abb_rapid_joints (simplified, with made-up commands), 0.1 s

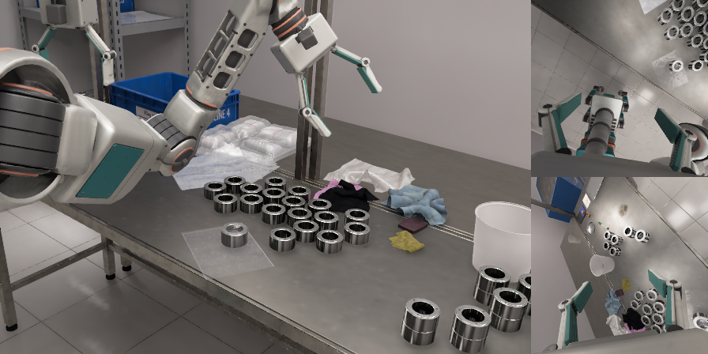R joints 64 2 30 104 60 145 7, 506 -640 409, 16 -60 -78, -59 58 -57, 116. L joints 122 0 -101 75 -91 107 -142, 492 -54 401, 1 0 -100, 0 -100 0, 144. Torso joints 348. Camera -500 -798 712, 87 28 -41, 31 -95 3
T_ROB_R: MoveAbsJ [64.2,1.7,30.4,104.1,59.6,145.1,7.4], v10, fine, tool0;
T_ROB_R: g_MoveTo 115.9;
T_ROB_L: MoveAbsJ [122.2,0.0,-100.9,75.4,-90.7,107.5,-142.4], v10, fine, tool0;
T_ROB_L: g_MoveTo 144.0;
Set_torso [348.1];

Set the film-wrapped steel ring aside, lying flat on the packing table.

T_ROB_R: MoveAbsJ [60.1,1.3,26.9,104.1,68.5,139.9,8.2], v200, fine, tool0;
T_ROB_R: g_MoveTo 110.9;
